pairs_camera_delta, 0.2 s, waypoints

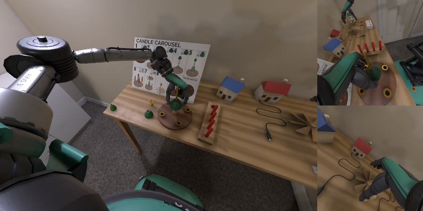R 606 17 388, 6 64 76, 38 -72 58, 96, tips 15 -12 123, 21 106 124, 4 107 125, -13 107 122, -28 104 102. L 84 -12 494, -5 90 44, -97 -14 18, 36, tips 17 -10 125, 15 -78 125, 6 -45 62, -10 -43 56, -22 -42 51. Base. Head 23 42. Camera 473, -6 -64 -76

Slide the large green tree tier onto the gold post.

R: position x=+0 y=+0 z=+0 thumb thumb_x=+0 thumb_y=+0 thumb_z=+0 index index_x=+0 index_y=+0 index_z=+0 middle middle_x=+0 middle_y=+0 middle_z=+0 ring ring_x=+0 ring_y=+0 ring_z=+0 | L: position x=+2 y=+22 z=+26 rotation rx=-0.3 ry=+0.4 rz=-0.4 grip=-14 thumb thumb_x=+1 thumb_y=-14 thumb_z=-1 index index_x=+1 index_y=+13 index_z=-2 middle middle_x=+0 middle_y=+0 middle_z=+0 ring ring_x=+0 ring_y=+1 ring_z=+1 little little_x=+1 little_y=+1 little_z=+1 | base forward=+0 left=+0 turn_left=+0.0 | head pan=-0.8 tilt=-0.1
